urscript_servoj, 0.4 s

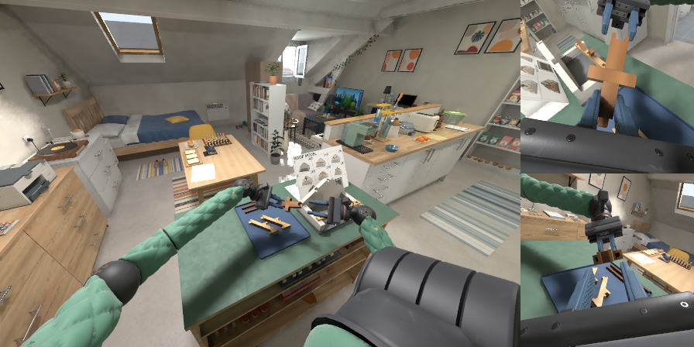R joints -28 22 48 121 -69 64 -94, 464 -583 1066, 82 57 -8, 53 -69 50, 40. L joints 61 -9 -79 72 -70 56 -98, 581 -513 1036, -51 -72 -47, -53 69 -50, 21. Torso joints 830. Base. Camera 132 -62 1610, 68 -50 -54, -59 -81 0
servoj([-0.4805, 0.3913, 0.8300, 2.1076, -1.2053, 1.1127, -1.6353]) # right
rq_move(163) # right
servoj([1.0569, -0.1559, -1.3871, 1.2490, -1.2216, 0.9790, -1.7135]) # left
rq_move(206) # left
set_torso([0.830])
set_base([0.000, 0.000, 0.0000])

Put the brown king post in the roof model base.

servoj([-0.4807, 0.3918, 0.8292, 2.1088, -1.2068, 1.1120, -1.6342]) # right
servoj([1.0564, -0.1531, -1.3859, 1.2507, -1.2204, 0.9800, -1.7143]) # left
rq_move(255) # left
set_base([0.000, 0.000, -0.0001])
